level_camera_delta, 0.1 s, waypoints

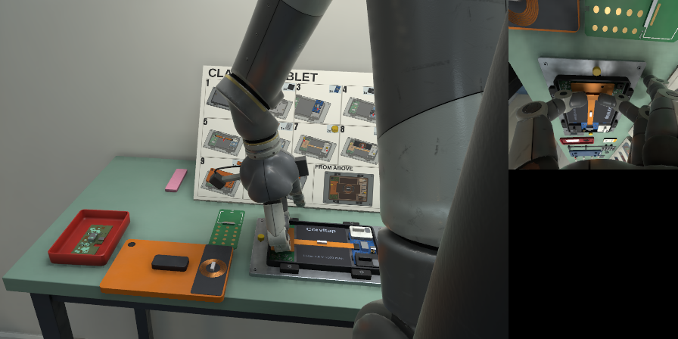R 65 446 609, 25 97 2, 8 -4 100, 16, tips 0 -22 158, 30 95 176, 0 18 160, -30 105 172. Base. Camera 476, 1 46 89, 100 -2 0

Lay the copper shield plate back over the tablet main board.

R499498501500501500485t500502499i500500500m500496499r500502499 B500500500
